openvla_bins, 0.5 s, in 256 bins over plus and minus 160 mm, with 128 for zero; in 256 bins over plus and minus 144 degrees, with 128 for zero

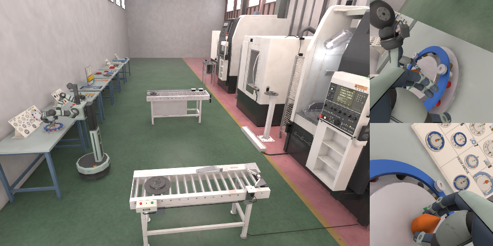R -2026 30 3277, -1 91 41, -96 10 -27, 23, tips 13 21 104, 20 57 106, 5 56 106, -8 36 47. L -1945 54 3086, -1 91 41, 12 41 -90, 35, tips 12 -16 104, 20 -63 105, 5 -63 105, -8 -34 55. Base. Camera 2307, 1 -91 -41

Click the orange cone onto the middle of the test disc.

128 131 130 128 128 128 24 128 131 127 129 127 127 127 127 127 128 128 128 128 128 128 128 128 128 110 128 128 128 128 128 128 128 128 128 128 128 128 128 128 128
